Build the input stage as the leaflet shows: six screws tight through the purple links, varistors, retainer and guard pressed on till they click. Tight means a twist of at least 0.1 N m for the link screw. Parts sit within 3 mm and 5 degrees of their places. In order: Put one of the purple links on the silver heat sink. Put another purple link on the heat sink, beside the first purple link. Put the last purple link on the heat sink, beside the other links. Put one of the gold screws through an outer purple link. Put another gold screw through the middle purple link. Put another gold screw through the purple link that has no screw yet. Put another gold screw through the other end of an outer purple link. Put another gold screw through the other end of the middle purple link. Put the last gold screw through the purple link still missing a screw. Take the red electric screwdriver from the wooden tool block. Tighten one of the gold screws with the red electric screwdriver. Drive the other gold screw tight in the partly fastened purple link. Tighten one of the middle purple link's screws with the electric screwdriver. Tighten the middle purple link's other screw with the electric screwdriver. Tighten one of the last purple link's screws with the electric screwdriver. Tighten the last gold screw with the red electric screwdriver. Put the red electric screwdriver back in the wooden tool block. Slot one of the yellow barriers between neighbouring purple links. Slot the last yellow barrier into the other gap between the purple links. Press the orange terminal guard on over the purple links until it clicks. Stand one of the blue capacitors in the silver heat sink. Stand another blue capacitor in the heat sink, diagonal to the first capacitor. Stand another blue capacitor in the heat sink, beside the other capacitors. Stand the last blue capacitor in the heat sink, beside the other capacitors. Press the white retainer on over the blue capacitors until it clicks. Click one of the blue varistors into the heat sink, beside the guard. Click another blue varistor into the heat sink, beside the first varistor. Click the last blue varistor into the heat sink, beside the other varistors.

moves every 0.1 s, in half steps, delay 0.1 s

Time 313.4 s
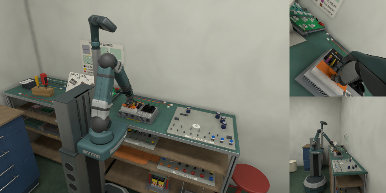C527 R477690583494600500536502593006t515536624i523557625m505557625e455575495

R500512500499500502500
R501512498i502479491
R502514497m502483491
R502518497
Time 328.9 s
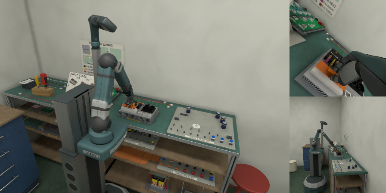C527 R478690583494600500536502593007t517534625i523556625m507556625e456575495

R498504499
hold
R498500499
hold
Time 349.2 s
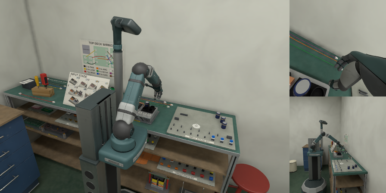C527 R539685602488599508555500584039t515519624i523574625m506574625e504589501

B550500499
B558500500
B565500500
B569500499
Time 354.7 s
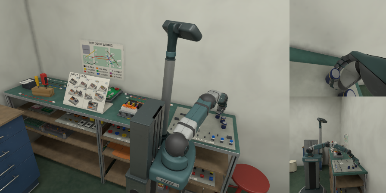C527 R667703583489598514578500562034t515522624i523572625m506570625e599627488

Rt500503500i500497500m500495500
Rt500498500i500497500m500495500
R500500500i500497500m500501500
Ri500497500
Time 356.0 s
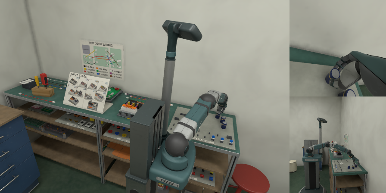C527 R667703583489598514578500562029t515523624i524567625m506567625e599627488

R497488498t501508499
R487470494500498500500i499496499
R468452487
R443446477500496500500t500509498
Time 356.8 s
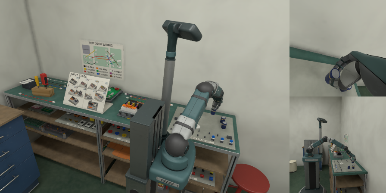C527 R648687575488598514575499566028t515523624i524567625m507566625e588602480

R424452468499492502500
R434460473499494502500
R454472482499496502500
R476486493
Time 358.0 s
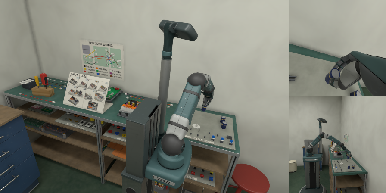C527 R624679574487598513572500569028t515523624i524567625m507566625e569591477

B443500500
B447500500
B456500500
B470500500
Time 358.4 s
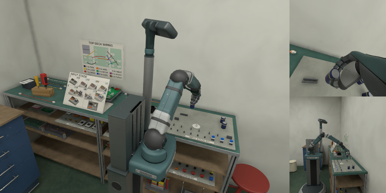C527 R604679582487598513572500569028t515523624i524567625m507566625e549591484

B487500501
B498500510
B501500525
R496500502 B501500543
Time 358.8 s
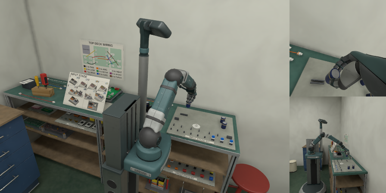C527 R598679585487598513570500571028t515523624i524567625m507566625e545591487

B500500558
R497500500 B500500568
B500500572
R497498500 B500500572
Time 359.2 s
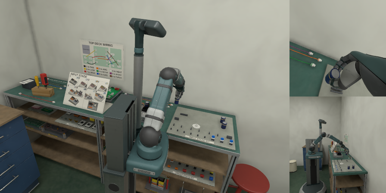C527 R570679600485598510556500583028t515523624i524567625m507566625e537591494

B500500567
B500500557
B500500543
R502498499 B500500527
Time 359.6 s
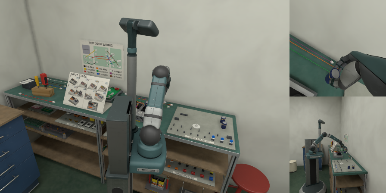C527 R543679610483598507542500591028t515523624i524567625m507566625e528591499

R502498499
R504500500
hold
hold
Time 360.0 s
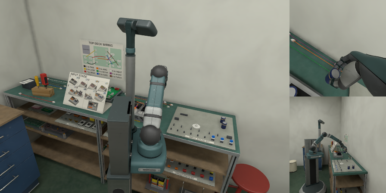C527 R541679610483598507540500592028t515523624i524567625m507566625e527591500

hold
hold
hold
hold
R488498463500498500500t502511498i499495499
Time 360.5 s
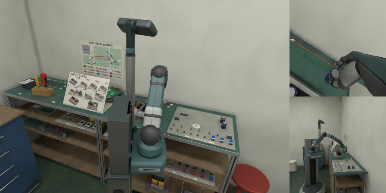C527 R541679610483598507540500591028t515523624i524567625m507566625e527591500

R474498424
R461496397500496500500
R453498392497494499500
R442502400497490499500
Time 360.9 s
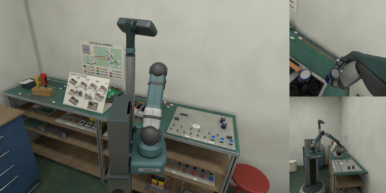C527 R534679592483598507538500593028t516523624i524567625m507566625e524581487

R434504414497488499500
R444518452497488499500
R462534493497492499500
R479542511
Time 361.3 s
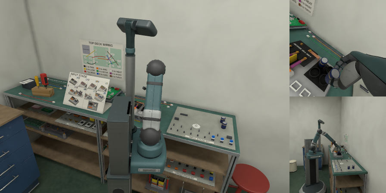C527 R524682582484599505531500595028t516523624i524567625m507566625e520578480

R490536506498498501500
R497518499
R499506498
hold
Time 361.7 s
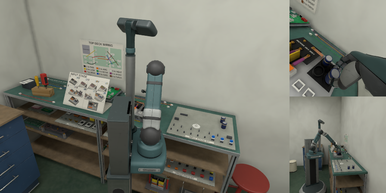C527 R523687582483599504530501595028t516523624i524567625m507566625e520579484

hold
hold
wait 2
R500502500
R500504500
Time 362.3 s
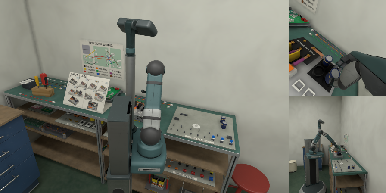C527 R522687582483599504530501595028t516523624i524567625m507566625e520579484

R500508500
R500512500
R500520500
R500522500
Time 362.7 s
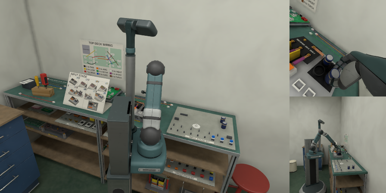C527 R522690582483599504530501595028t516523624i524567625m507566625e520580485

R501516497t500511498m500495499
hold
hold
R500500500
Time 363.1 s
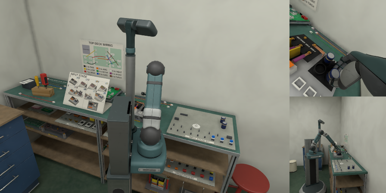C527 R522692582483599504530501595028t515523624i524567625m507567626e521581487

hold
hold
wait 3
Rt500505499i499497499m500497499
Rt499500500i500499500m500499500
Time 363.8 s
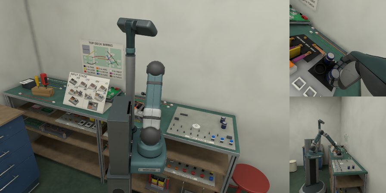C527 R522692582483599504530501595028t515523624i524567625m507567626e521581487

Rt500498500i500502500m500502500
Rt500496500i500505500m500505500
Rt500496500i500507500m500509500
Ri500505500m500507500
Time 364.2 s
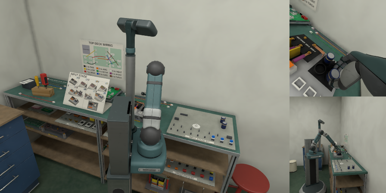C527 R522692582483599504530501595035t515520625i524571625m507570626e521581487

Rt501500500m500503500
Rt500501500
hold
hold
R502478499
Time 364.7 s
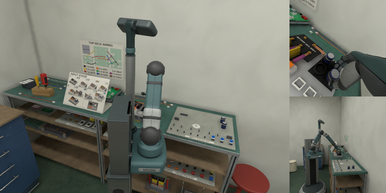C527 R522692582483599504530501595040t515519625i524574625m507575626e521581487

R509458499502500499500
R543460497501504494500
R580480492500506493500
R606494492498508489500
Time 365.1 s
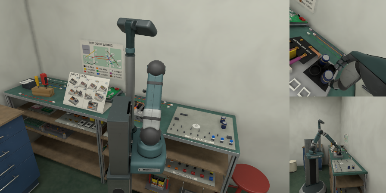C527 R530686582486599505532500595040t515519625i524574625m507575626e522579483

R614498494498508489500
R617500495499508487500
R620502495499508487500
R622500494497508488500
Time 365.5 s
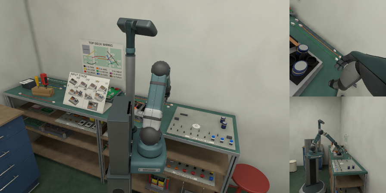C527 R553686581494600505537498593040t515519625i524574625m507575626e529580483

R622500492497508488500
R621500485497506488500
R619500482497506488500
R618500478497506488500
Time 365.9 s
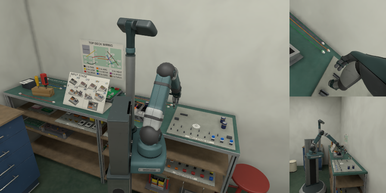C527 R577686579502600502542497591040t515519625i524574625m507575626e537583485

R617498476497506488500
R617500476495506489500
R619500479495506489500
R620502481495504489500
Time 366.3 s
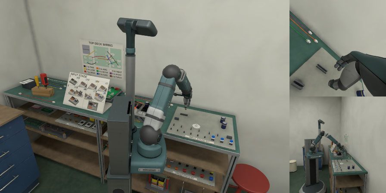C527 R601686575510599499545497589040t515519625i524574625m507575626e545586486

R620500484495504489500
R617504483494502490500
R618508485493502488500
R617516488494500487500
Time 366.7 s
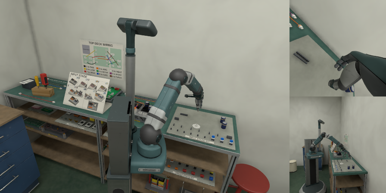C527 R625687572517598494547498588040t515519625i524574625m507575626e555593489

R616520489495500489500
R615524487494500490500
R615526487494500490500
R614528485494498490500
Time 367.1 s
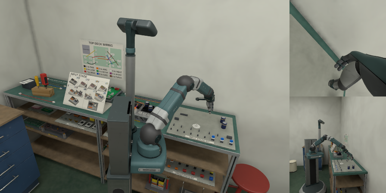C527 R648691569523597489546499589040t515519625i524574625m507575626e567605492

R610526483494498490500
R599524480494498490500
R581520482496500493500
R547512489497500495500
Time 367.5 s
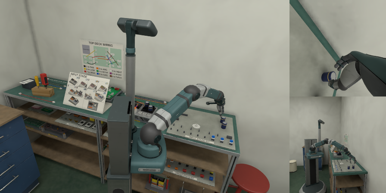C527 R668696566529595484546501589040t515519625i524574625m507575626e577620493

hold
R502498499
hold
hold
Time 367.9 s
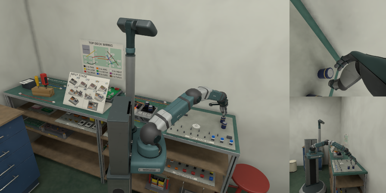C527 R671697565530594484546501589040t515519625i524574625m507575626e579622493

hold
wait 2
R498504504t500496500i500504500m500504499
R496510505500500500500
R494516506
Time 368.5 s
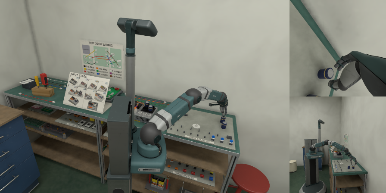C527 R670697566530594484545500589045t515517625i524577625m507577625e579622494

R496520505
R498524504
R500526500
R500518500500500500500
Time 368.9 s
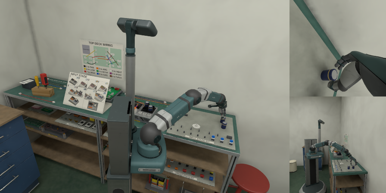C527 R670702567530594485545500589048t515515625i524578625m507579625e579624494

hold
hold
hold
Rt500506500i500495500m500496500
hold
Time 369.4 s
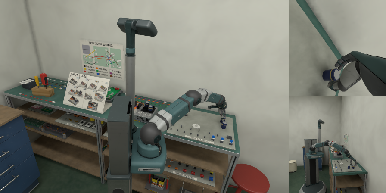C527 R670703567530594485545500589046t515516625i524577625m507578625e579625495

Rt500506500i500495500m500495500
Rt500505500i500495500m500496500
R501500497t500505500i500495500m500496500
Rt500505500i500495500m500496500
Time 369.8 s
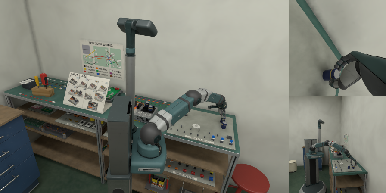C527 R670703567530594484545500589033t515523625i524570625m507572625e579625494

Rt500500499i500495500m500496501
Rt500499500i499500500m500496501
Rt500504499i499499500m499500500
Rt501510499i500498500m499500499
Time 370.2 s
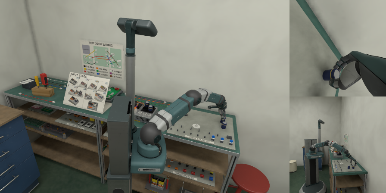C527 R670703566530594484545500589031t515522625i523569626m507569626e579625494

Rt501513498i500495499m500498499
Rt501509499i500495499m500497499
R500500500i499494498m500496498
hold
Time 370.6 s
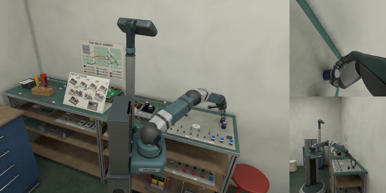C527 R670703566530594484545500589029t515525625i524569626m506570625e579625494

Rt501509498i499495499
Rm500497499
hold
R492490503500498500500
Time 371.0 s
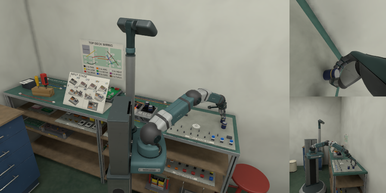C527 R670703566530594484545500589029t515525625i524569626m506570625e579625494

R476474508500496500500t500510498i499494499m500496499
R450466515500494500500
R418472521500490500500
R397482524500488500500
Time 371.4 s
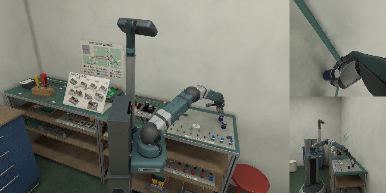C527 R661698569531594486541500591029t514525625i524569626m506570625e574616494

R389484523500486500500t501511497i499493498m500495499
R388486521500486500500
R387486519501486502500
R387486516499486503500
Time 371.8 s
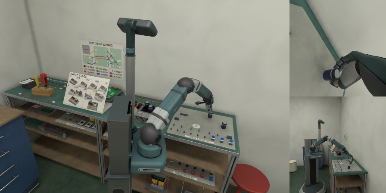C527 R638695573533594490532499595028t514525624i524568625m506569625e563602494

R387486516499484503500
R387486519498484501500
R386486522500484500500
R386486522501482502500
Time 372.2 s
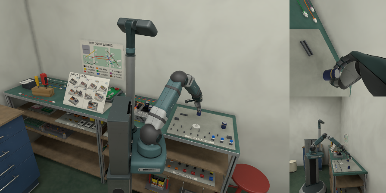C527 R616692577533594493521499598028t514525624i524568625m506569625e552593492

R386486522499482503500
R386486522499482503500
R386486522501482502500
R386486522500480500500
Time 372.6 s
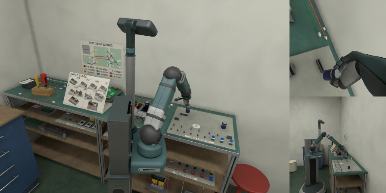C527 R593690581533594498509499600028t514525624i524568625m506569625e542588490

R386486522500480500500
R386486522498480501500
R386486522499480503500
R386484525501480502500
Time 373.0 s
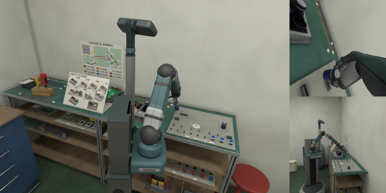C527 R571687586533594503494499600028t514525624i524568625m506569625e534584489

R386486525501480502500
R386486525500478500500
R385486523500478500500
R385486520501478502500
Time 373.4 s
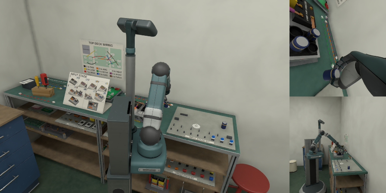C527 R548684591533594508479499598028t514525624i524568625m506569625e526582488

R385486516499480503500
R398494510499482503500
R421506505500486500500
R452520502500492500500
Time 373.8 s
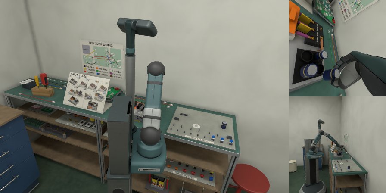C527 R529683593531594512467499594028t514525624i524568625m506569625e520582488

R477528500
R491524501
R496512500500500500500
hold
